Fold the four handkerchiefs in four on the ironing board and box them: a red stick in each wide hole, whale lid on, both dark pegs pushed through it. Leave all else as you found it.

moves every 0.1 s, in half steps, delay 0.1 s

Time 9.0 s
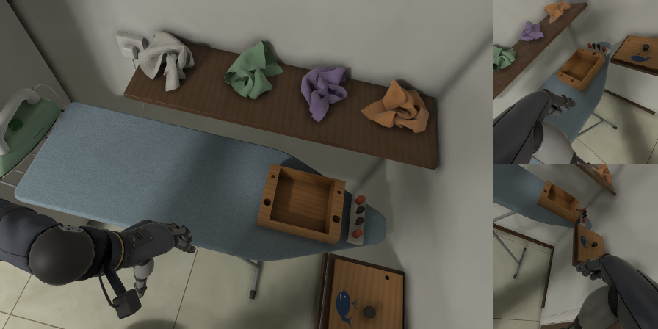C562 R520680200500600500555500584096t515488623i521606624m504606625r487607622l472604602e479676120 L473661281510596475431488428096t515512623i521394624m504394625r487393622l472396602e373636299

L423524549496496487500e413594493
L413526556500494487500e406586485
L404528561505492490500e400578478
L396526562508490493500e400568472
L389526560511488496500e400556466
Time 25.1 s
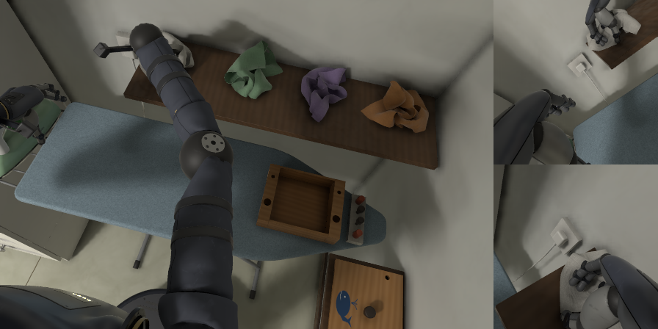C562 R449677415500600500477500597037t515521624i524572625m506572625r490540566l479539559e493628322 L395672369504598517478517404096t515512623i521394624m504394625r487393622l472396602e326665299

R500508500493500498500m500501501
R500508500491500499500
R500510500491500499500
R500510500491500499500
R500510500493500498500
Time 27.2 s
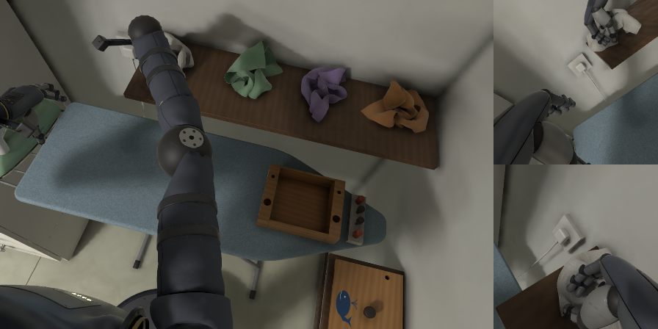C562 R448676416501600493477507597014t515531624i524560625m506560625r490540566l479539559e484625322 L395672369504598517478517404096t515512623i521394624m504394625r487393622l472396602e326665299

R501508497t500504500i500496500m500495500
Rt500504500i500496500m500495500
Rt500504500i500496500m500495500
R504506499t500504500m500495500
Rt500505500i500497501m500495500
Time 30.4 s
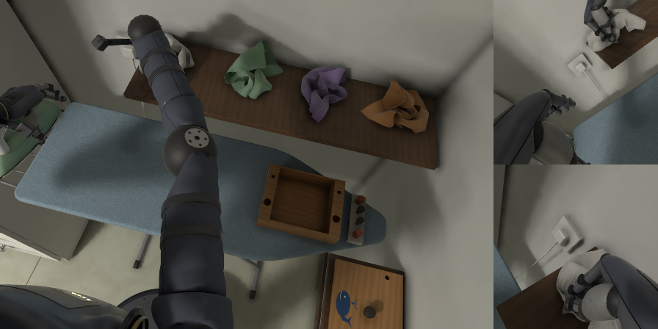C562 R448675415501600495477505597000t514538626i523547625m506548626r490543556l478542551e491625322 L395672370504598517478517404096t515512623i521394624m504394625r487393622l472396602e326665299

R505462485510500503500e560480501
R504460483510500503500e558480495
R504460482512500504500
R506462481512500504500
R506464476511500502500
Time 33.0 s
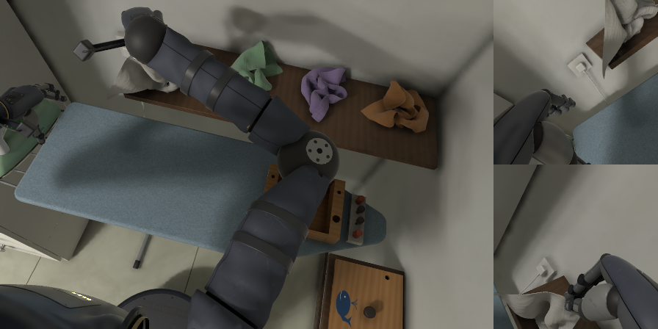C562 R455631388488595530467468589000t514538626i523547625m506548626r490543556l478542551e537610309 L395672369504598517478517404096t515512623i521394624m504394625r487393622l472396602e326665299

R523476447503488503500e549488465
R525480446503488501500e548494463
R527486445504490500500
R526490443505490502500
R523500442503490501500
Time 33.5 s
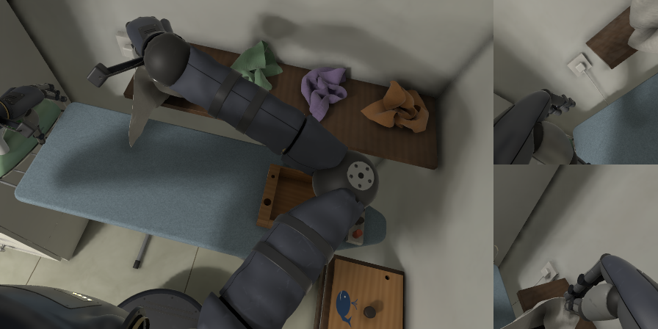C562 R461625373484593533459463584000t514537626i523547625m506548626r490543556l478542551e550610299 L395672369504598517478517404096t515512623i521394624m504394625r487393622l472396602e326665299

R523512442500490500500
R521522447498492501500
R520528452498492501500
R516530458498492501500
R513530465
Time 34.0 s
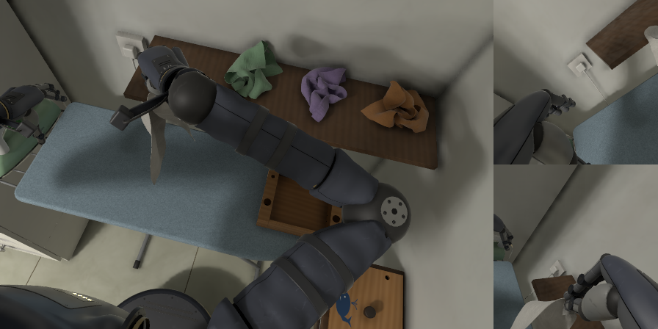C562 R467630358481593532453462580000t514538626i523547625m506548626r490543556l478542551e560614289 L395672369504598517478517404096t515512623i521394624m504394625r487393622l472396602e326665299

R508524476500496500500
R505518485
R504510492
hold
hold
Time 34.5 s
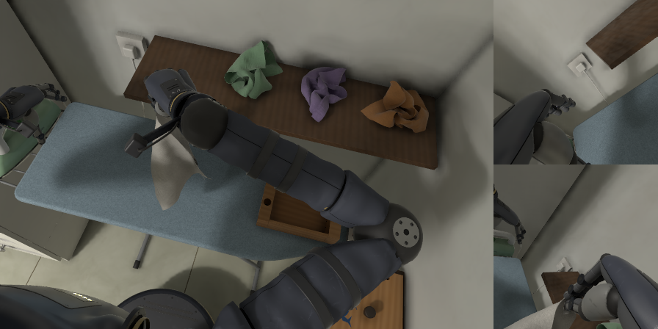C562 R469635353480593532451462579000t514538626i523547625m506548626r490543556l478542551e562617285 L395672369504598517478517404096t515512623i521394624m504394625r487393622l472396602e326665299

hold
hold
hold
hold
hold
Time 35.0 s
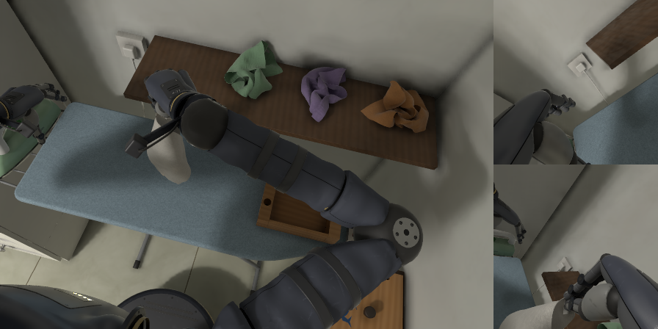C562 R469635353480593532451462579000t514538626i523547625m506548626r490543556l478542551e562617285 L395672369504598517478517404096t515512623i521394624m504394625r487393622l472396602e326665299

hold
hold
hold
hold
hold
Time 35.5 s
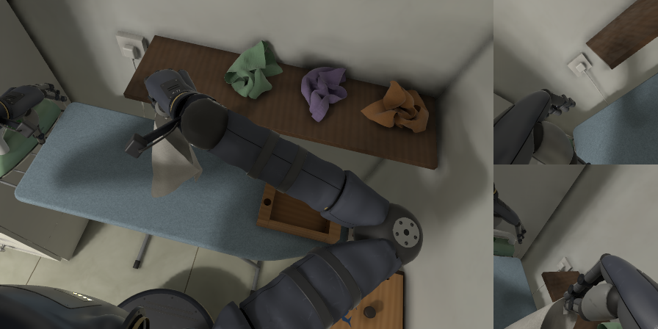C562 R469635353480593532451462579000t514538626i523547625m506548626r490543556l478542551e562617285 L395672369504598517478517404096t515512623i521394624m504394625r487393622l472396602e326665299

hold
hold
hold
hold
hold
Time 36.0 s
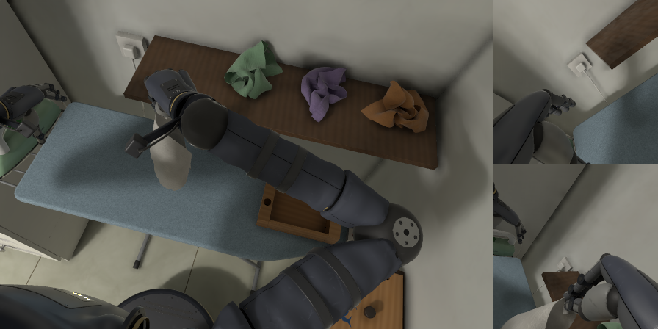C562 R469635353480593532451462579000t514538626i523547625m506548626r490543556l478542551e562617285 L395672369504598517478517404096t515512623i521394624m504394625r487393622l472396602e326665299

hold
hold
hold
hold
hold
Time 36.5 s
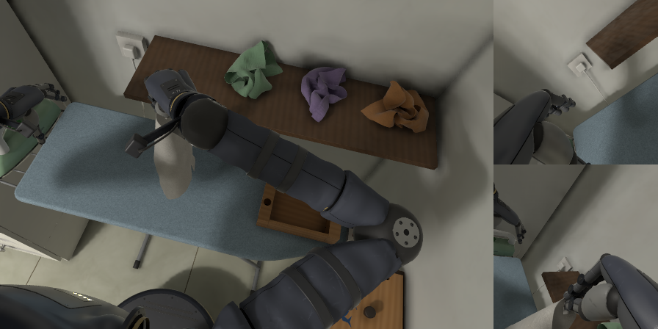C562 R469635353480593532451462579000t514538626i523547625m506548626r490543556l478542551e562617285 L395672369504598517478517404096t515512623i521394624m504394625r487393622l472396602e326665299

hold
hold
hold
hold
hold
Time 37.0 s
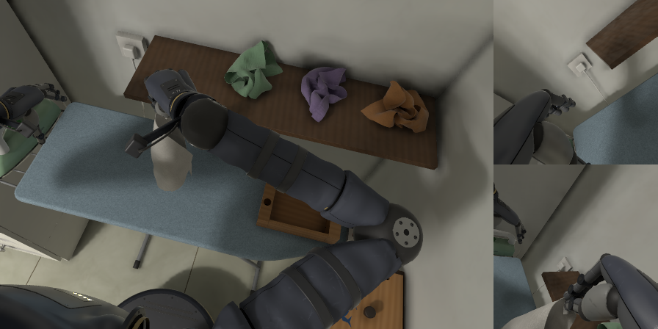C562 R469635353480593532451462579000t514538626i523547625m506548626r490543556l478542551e562617285 L395672369504598517478517404096t515512623i521394624m504394625r487393622l472396602e326665299

hold
hold
Lr500502500
Li501500500m501500500r500520501l501508504
Li502500500r501552487l503537506
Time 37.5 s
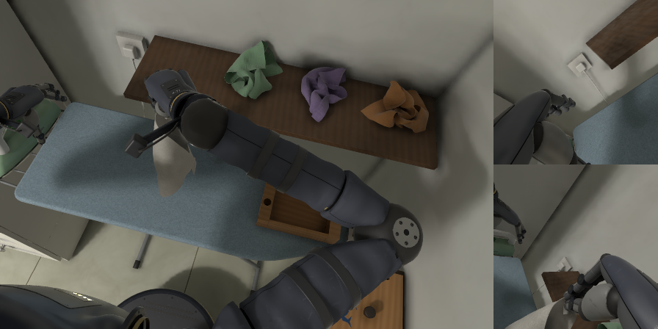C562 R469635353480593532451462579000t514538626i523547625m506548626r490543556l478542551e562617285 L395672369504598517478517404096t515512623i521394624m504394625r487395622l472396602e326665299

Lm502500500r502563458l507561486
Li502500500r502543447l506555457
Lr502515460l505528453
Lr501502485l501504471
Lr500500498l500499491
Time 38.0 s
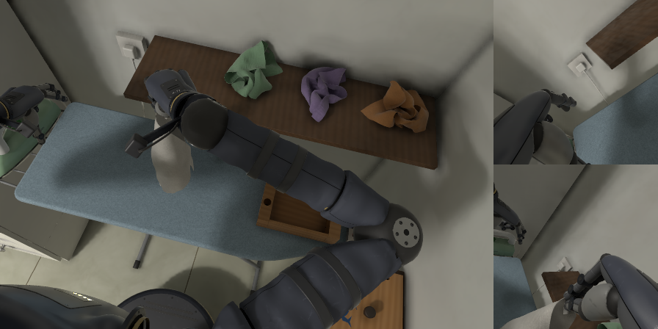C562 R469635353480593532451462579000t514538626i523547625m506548626r490543556l478542551e562617285 L395672369504598517478517404096t515512623i524395624m506394625r490460570l479462565e326665299

Lt500499500i500501500m500501500r500500497l500499497
R500500500499504498500 L501502497500502500500t500491501i500512501m500509500
R500500500497510499500 L504504492502506499500t500489501i500515501m500512500l500500499
R500500500498518501500 L508506488504510499500t500485501i500513500m500512500
R502498499498524501500e490490514 L510508486503514497500t500487500i500511500m500512500
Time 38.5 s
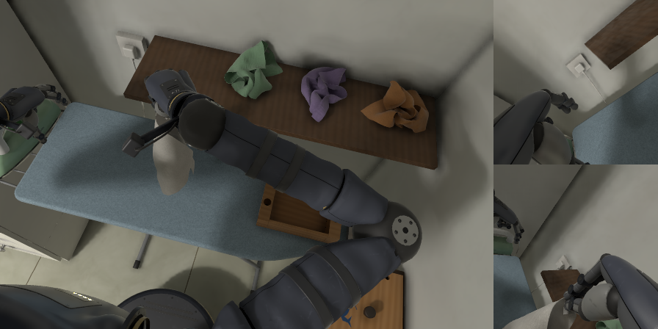C562 R469635353482593532455464582000t514538626i523547625m506548626r490543556l478542551e561616287 L396673368505598518476518405082t515503624i524408625m506403625r490460567l479461560e325665298

R502498499498528501500 L510510481505516496500t500487500i500512500m500512500
R503498501497530499500 L512512481505516496500t500486500i500513500m500512500
R503500501497532499500 L514512480505518496500t500487500i500512500m500512500
R503500501498532501500 L514512480505518496500t500490500i500505500m500511500
R503500501498532501500 L512512481505518496500t500498500i500504500m500505500
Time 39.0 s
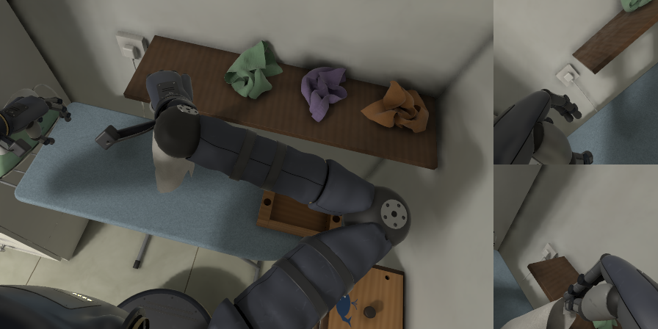C562 R470635354490594534479465591000t514538626i523547625m506548626r490543556l478542551e556614293 L399676363511597521462523411044t515483624i524425625m506422625r490460567l479461560e321664290

R503498501497532499500 L513512482505518496500t500498500m500504500
R502498499496532500500e467476532 L514512480505518496500t500496499i500504499m500503499r500500499
R502500499496532500500 L514512480505518496500t501483496i499509498m500509497r500500497l500500498
R503500501497532499500 L512512481505518496500t500495499i500503499m500503499r500500499l500500499
R501500504497532499500 L512512481505518496500t500504501i500497501m500498501r500500501l501500500
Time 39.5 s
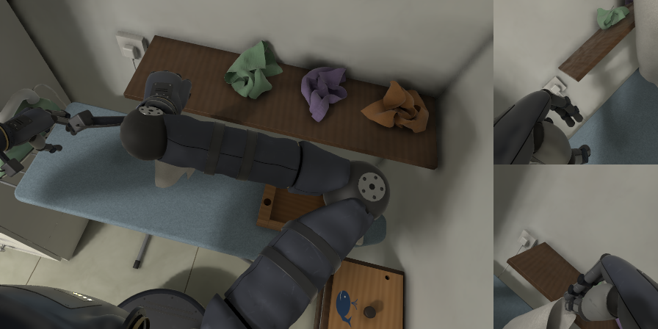C562 R471635354500595532508468594000t514538626i523547625m506548626r490543556l478542551e547610302 L403679358518596523448529420025t516472623i523433624m506431624r490460565l479461559e317661284

R501500504496532500500 L514512480505518496500t499509502l500500501
R503500501496532500500e463480527 L515512482505518496500r500500501
R503500501497532499500e465466521 L515512482505518496500
R503500501497532499500e464458518 L514512480505518496500
R503500501496532501500t507540474e467462514 L512514481505518496500
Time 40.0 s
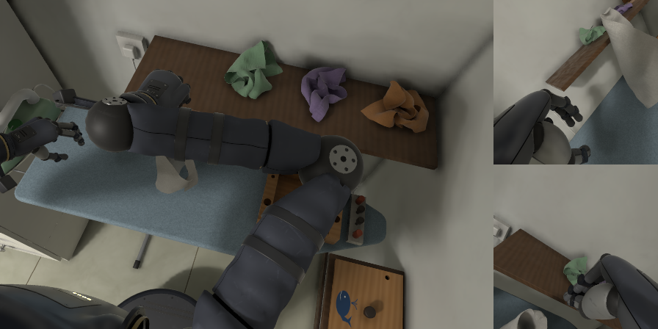C562 R472635354510595528536470588000t515545624i523546624m506546625r490543556l478542551e537603308 L407682353525594524436535431036t515479624i524428625m506427625r490460566l478461559e313657280

R503498501496532501500t507540474e468462512 L512512481505518496500
R503498503497532499500t500498500i500504501m500504500r500499503l501499502e464462511 L512512481505518496500
R503500503497532499500r500498506l501498505e463462510 L515512482505518496500
R503500503497530499500i500503501r500498507l501498506e468462506 L513512482503516497500
R503500501498526501500t503525490i497490496m499490494r500500501l500500501e470460500 L511510485503514497500
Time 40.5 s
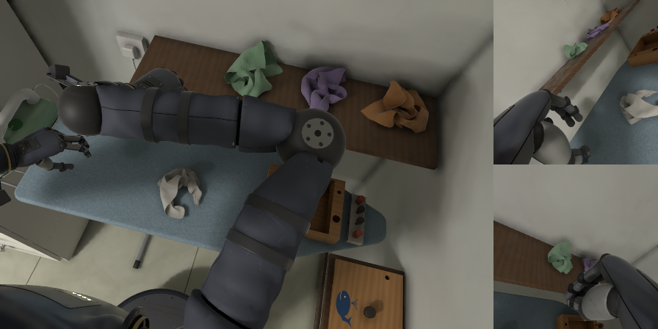C562 R473635355517596521561473574000t514542624i523549625m506550625r490541560l479540554e528592311 L411686348533592523427540444036t515479624i524428625m506427625r490460566l478461559e310652280

R503500501498520501500t504528487i496487494m499488493r500500497l500501498e478464498 L508508488504512499500
R503498501498514501500t502517493i498492496m500492496r500500497 L505504492504508499500
R502500499498508501500t501504498i500497498m501498499r500501497l500501498e491488499 L504502494501506497500
Rt501499499i502499499m500501500r500501497l500501498e496494500
Ri500499500m499500500r499501499l500500499 L502500499500500500500
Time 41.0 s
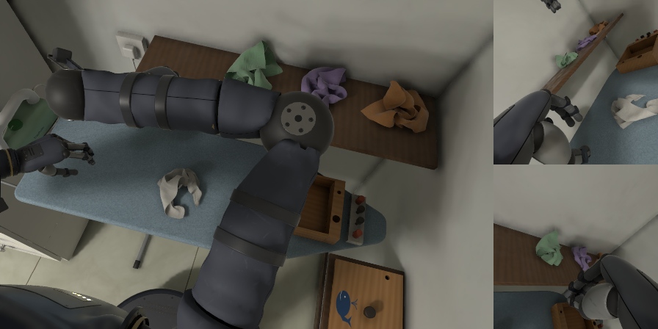C562 R474635355519597517571474565000t515545624i524551625m506550625r490541558l478541553e524587311 L413687345536590522423543452036t515479624i524428625m506427625r490460566l478461559e309649281

Rt501502499r499500501l501500501 L500500500
Rr500500503l501499502
hold
hold
Rl500500501
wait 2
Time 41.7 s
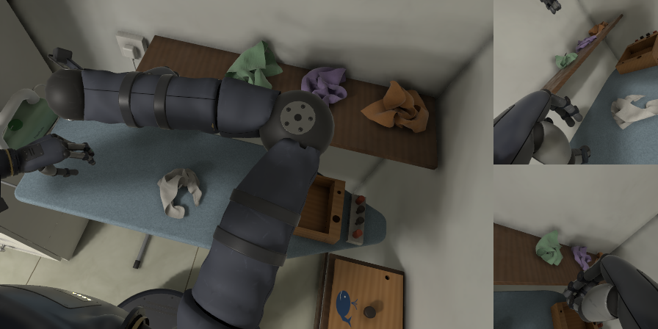C562 R474635355519597517571474565000t515544623i524551626m505551625r490542560l478540555e524587311 L413687345536591523424542451036t515479624i524428625m506427625r490460566l478461559e309649281

Rt500502499
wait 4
R500504496497494499500t500499500i500501500m500502500r500499501e505496496
R498510490497486499500t500488501i502511501m500512501r500500502l500500502e512492491
R497516486496478501500t500477501i501519501m500517501r499501503e519494489
R496522482494472502500t500476501i501521500m501522501r499500503
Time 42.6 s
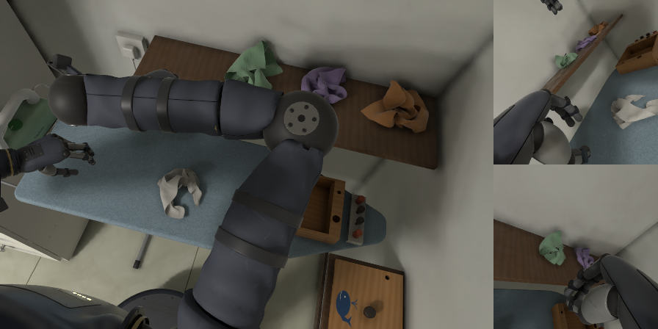C562 R473637353518597517564475572011t515534624i526560627m505560626r490542562l478540556e526586309 L413687346536591523424543451036t515479624i524428625m506427625r490460566l478461559e309649281

R497528480494470500500t500484500i499514499m501515500r500500502l500500502
R495534481494468500500r500500502
R496536482492466501500t500499500i499502499m500502499r500500502
R496540482493466503500l501500501
R496544482493468503500i499500500r500499501
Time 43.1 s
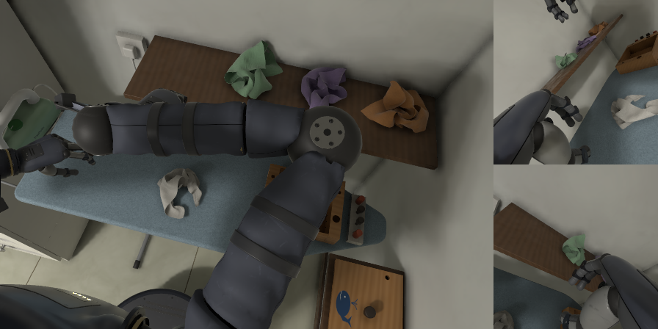C562 R471646348512598516539481590041t515519624i524574625m506575625r490542565l478540558e535591306 L413687346536591523424543451036t515479624i524428625m506427625r490460566l478461559e309649281

R498548484492468501500
R496550484494466500500l500499501e533524486
R496552484494466502500e534526483
R496554484493468503500e532530484
R496556484492468501500
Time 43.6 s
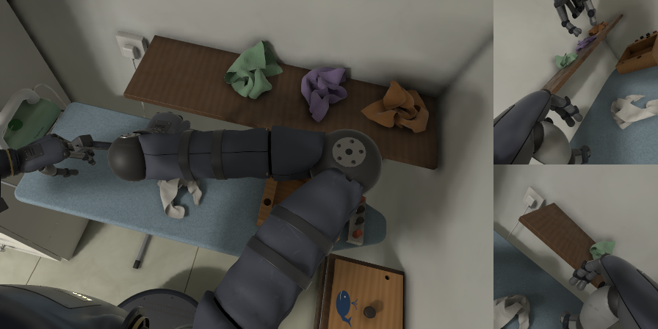C562 R470660344506599512510488599040t515519624i524574626m506575625r490541566l478539559e544599303 L413687345536591523424542451036t515479624i524428625m506427625r490460566l478461559e309650281

R496560484494466500500
R497562486494466502500
R498564488493466503500
R498564488493468503500e520532484
R498566488494468502500e518530485
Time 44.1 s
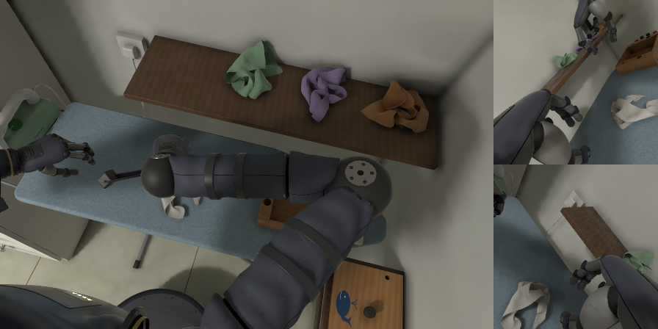C562 R469678340502600506478494597040t515519624i524574626m506575625r490541566l478539559e551609298 L413687345536591523424542451036t515479624i524428625m506427625r490460566l478461559e309650281

R498566488494466500500e517528487
R498568488492466501500e512526491
R498570488494468502500
R500576487494470502500
R498578490494472500500
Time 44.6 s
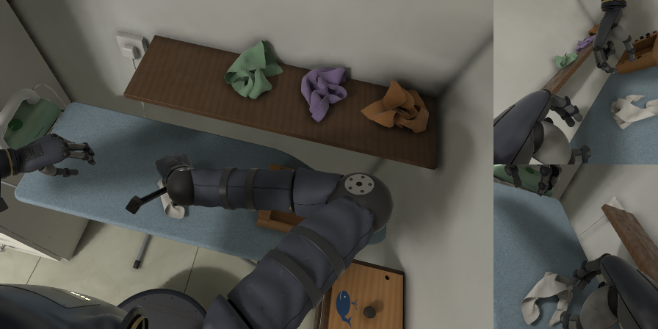C562 R468697336501600501449500586040t515519624i524574626m506575625r490541566l478539559e553617296 L413687345536591523424542452036t515479624i524428625m506427625r490460566l478461559e310649281

R497582491495478498500
R497586491497482497500e482538515
R497588493497482497500e480538516
R498586494495484498500
R499578496497490499500
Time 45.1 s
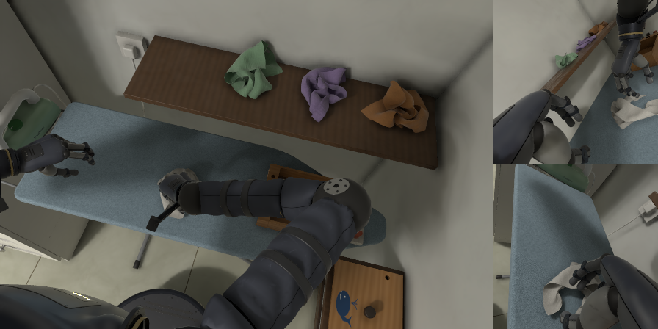C562 R468720334503600496434505575040t515519624i524574626m506575625r490541566l478539559e548628300 L413687346536591523424542451036t515479624i524428625m506427625r490460566l478461559e309650281

R501566497
R502548499
R502534499
R500518500
hold
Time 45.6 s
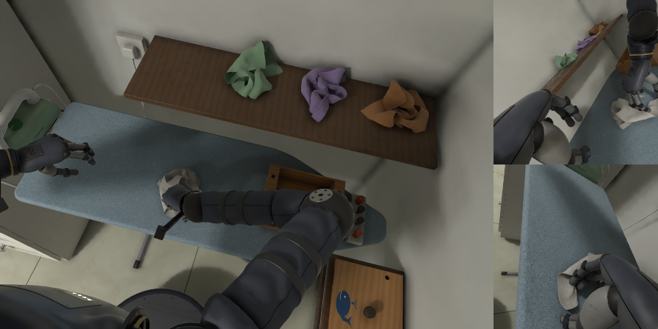C562 R468733334504600496433505574040t515519624i524574626m506574625r490541566l478539559e546638299 L413687345536591523424542451036t515479624i524428625m506427625r490460566l478461559e309649281

hold
Rm501500500
R500500500
R492502496
R487504494
R490504495m499500500
hold
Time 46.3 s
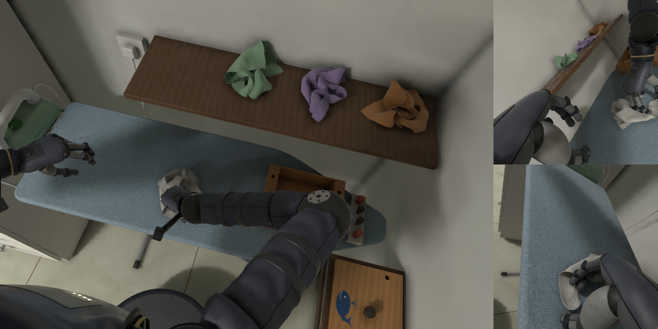C562 R466733333504600496433505574040t515519624i524574626m507574625r490541566l478539559e546639299 L413687345536591523424542451036t515479624i524428625m506427625r490460566l478461559e309650281

hold
hold
R500502500
R500504500
R500506500m501500501
R500506500
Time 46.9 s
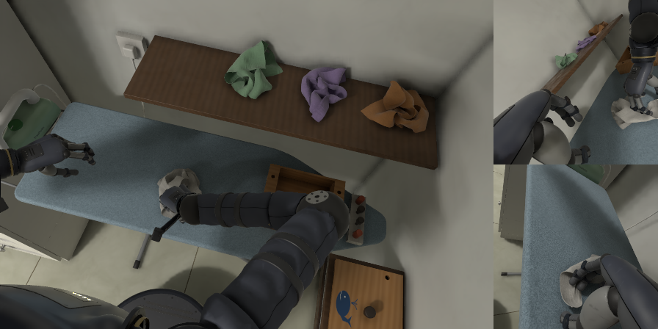C562 R466734333504600496433505574039t515519624i524574626m506573625r490541566l478539559e545640299 L413687345536591523424542451036t515479624i524428625m506427625r490460566l478461559e309649281

R501508497m501501501
R501508497
R501506497m500503501
hold
Ri500502500
Rm501503501
Rm501504502
Rt500505500i500496500m500497501
Rm500496501
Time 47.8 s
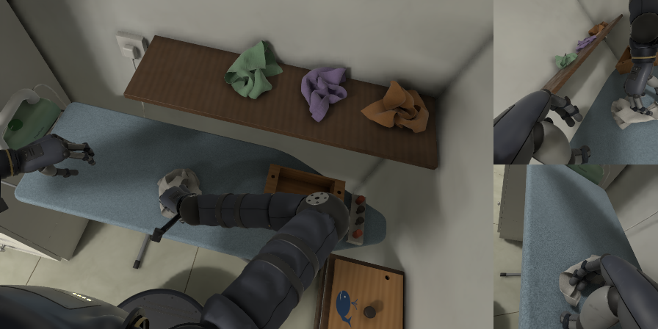C562 R466734333503600497433504574039t515519624i524574625m506573625r490541566l478539559e546640299 L413687345536591523424543451036t515479624i524428625m506427625r490460566l478461559e309650281

Ri500495500m500496500
Rt500504500i500495500m500495500
Rt500504500i500495500m500495500
Ri500495500
Rt500504500i500494500m500496500
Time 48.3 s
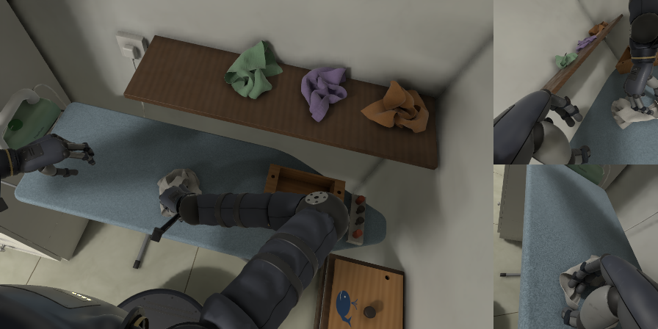C562 R466734333503600497433504574026t515526624i524568626m506566625r490541566l478539559e545640299 L413687345536591523424543451036t515479624i524428625m506427625r490460566l478461559e309650281

Rt500504500i500494500m500496500
Rt499504500i500493499m500496500
Rt499504500i500493499m500496500
Rt500504500i500499499m500496500
R503506497t500504500m500496500
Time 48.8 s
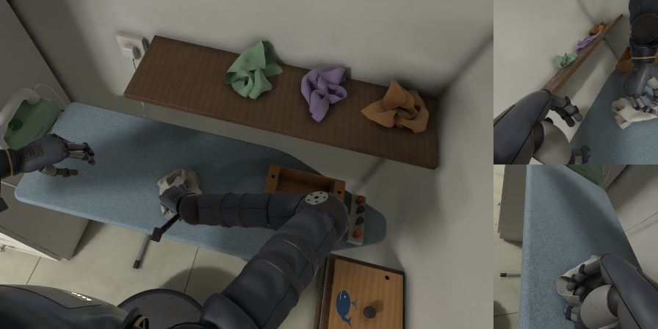C562 R466734333503600497433504574014t515532624i524561625m506561625r490541566l478539559e545640299 L413687345536591523424543451036t515479624i524428625m506427625r490460566l478461559e309650281

Rt500504500m500495500
Rt500504500m500495500
R504508499t500504500i500501500m500495500
Rt500505500m500495500
R504506499t500505500i500502501m500495500
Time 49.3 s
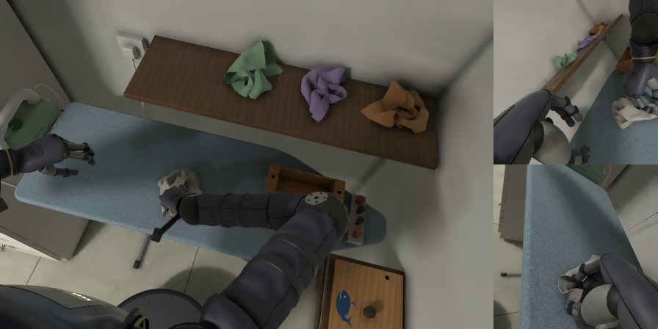C562 R466734333503600497433504574006t515537625i524562625m506554625r490541566l478539559e545640299 L413687345536591523424543451036t515479624i524428625m506427625r490460566l478461559e309649281

Rt500506500m500501500
R503508497t500508500m500501500
Rt501518493i499494498m499492496r500500499l501500499
R502508499t504532484i498485495m499483492r500500497l501500497
R500506500t506546471i496476490m498473485
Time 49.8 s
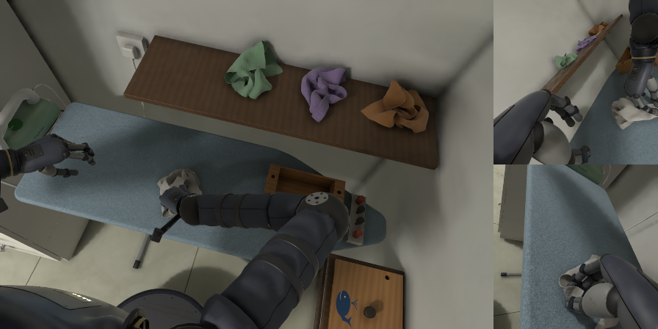C562 R466734333503600497433505574000t516544625i524562625m506554625r490541565l479539559e545640299 L413687345536591523424543452036t515479624i524428625m506427625r490460566l478461559e309650281

Rt505539475i497479492m499477487r500500497
R504506499t505537476r500500497l501501498
Rl501501498
Ri495482492r500500497l500501498
Rl500500498
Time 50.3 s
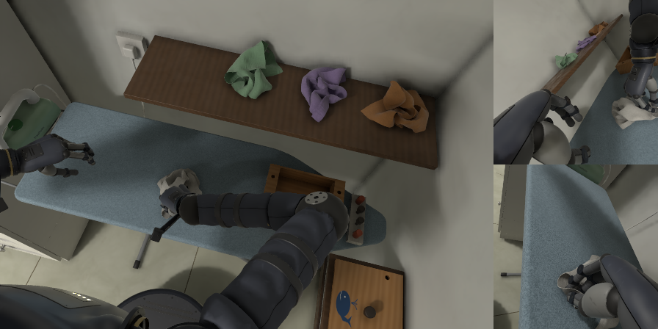C562 R466734333503600497433505574000t517548623i527557624m506548624r490541561l479540555e545640299 L413687345536591523424543451036t515479624i524428625m506427625r490460566l478461559e309650281

Rr500501497l500500498
R504506499l500501498
Rr500501498l500501498
Rr500501498
Rl500501499
Rr500501499
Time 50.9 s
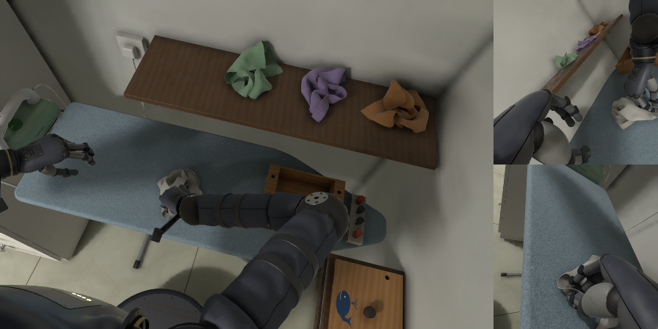C562 R466734333503600497433505574000t517548623i525557624m506548624r490542556l478542551e545640299 L413687345536591523424543451036t515479624i524428625m506427625r490460566l478461559e309649281

hold
hold
Rr499501499
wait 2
R504492499500500500500
R506484498
R508472499501500504500
R512460498503500503500
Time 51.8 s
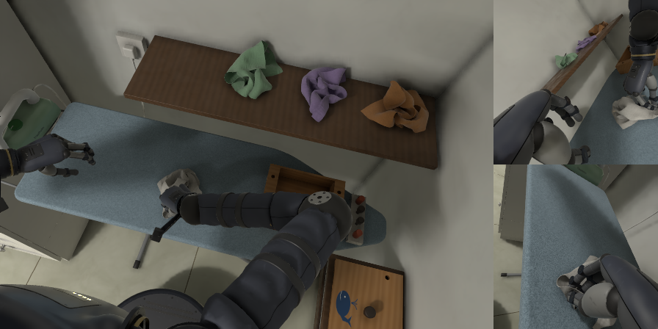C562 R467731333502600497433504574000t517548623i525557624m506548624r490543556l478542551e548638298 L413687346536591523424542451036t515479624i524428625m506427625r490460566l478461559e309650281

R518454496506502504500
R522454496506506504500
R529456498504508505500
R534460500503510503500
R539466501503510503500e534474466
